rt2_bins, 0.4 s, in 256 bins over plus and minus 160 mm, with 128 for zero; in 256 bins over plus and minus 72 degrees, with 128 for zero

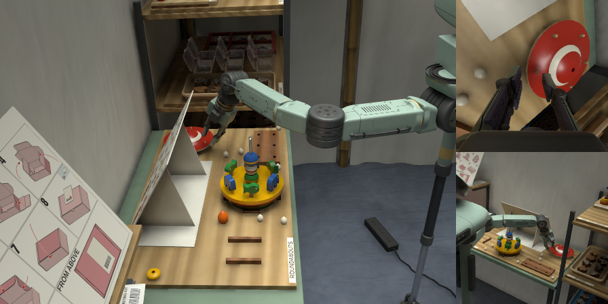R 865 -321 78, 35 -29 -89, 68 -57 45, 33. Base. Camera 935 1151 916, -7 -85 -53, -99 12 -6

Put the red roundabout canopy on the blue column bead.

0 135 122 111 128 128 127 185 128 128 128
